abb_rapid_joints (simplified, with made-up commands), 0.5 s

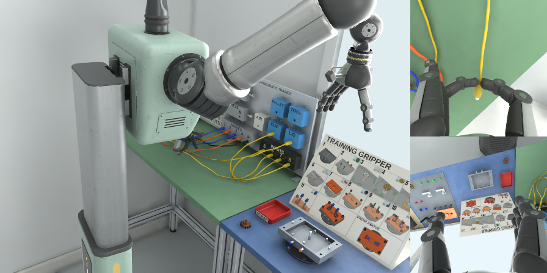R joints 151 43 -136 108 -80 39 51, 479 -311 1337, 0 0 -100, 0 100 0, 126, tips 0 -75 145, 23 74 147, 0 74 147, -23 74 147. L joints 75 71 -115 119 -60 -27 165, 338 377 919, 2 9 -100, -85 -52 -6, 2, tips 0 12 128, 23 -83 144, 0 -8 130, -23 -79 145. Torso joints 913. Base. Camera -353 -964 1707, 47 78 -42, 87 -49 6
T_ROB_R: MoveAbsJ [150.9,43.5,-136.2,108.2,-80.0,38.5,50.5], v10, fine, tool0;
T_ROB_R: g_MoveTo 126.1;
T_ROB_R: Set_thumb [0.0,-75.3,145.1];
T_ROB_R: Set_index [23.0,73.7,146.7];
T_ROB_R: Set_middle [0.0,73.7,146.7];
T_ROB_R: Set_ring [-23.0,73.7,146.7];
T_ROB_L: MoveAbsJ [75.0,70.9,-115.0,119.3,-59.8,-27.0,165.4], v10, fine, tool0;
T_ROB_L: g_MoveTo 2.2;
T_ROB_L: Set_thumb [0.0,12.3,127.8];
T_ROB_L: Set_index [23.0,-83.0,143.7];
T_ROB_L: Set_middle [0.0,-7.5,130.4];
T_ROB_L: Set_ring [-23.0,-78.6,145.3];
Set_torso [913.0];
Set_base [0.0,0.0,0.0];

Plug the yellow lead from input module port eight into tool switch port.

T_ROB_R: MoveAbsJ [150.8,43.6,-136.3,108.2,-79.9,38.4,50.6], v10, fine, tool0;
T_ROB_R: Set_index [23.0,73.6,146.8];
T_ROB_R: Set_middle [0.0,73.6,146.8];
T_ROB_L: MoveAbsJ [90.6,66.3,-112.2,129.8,-76.2,-17.9,158.3], v300, fine, tool0;
T_ROB_L: g_MoveTo 0.0;
T_ROB_L: Set_thumb [0.0,0.3,120.8];
T_ROB_L: Set_index [23.0,-89.0,139.7];
T_ROB_L: Set_middle [0.0,13.6,116.3];
T_ROB_L: Set_ring [-23.0,-78.7,144.2];
Set_torso [914.0];
Set_base [0.2,0.0,0.0];
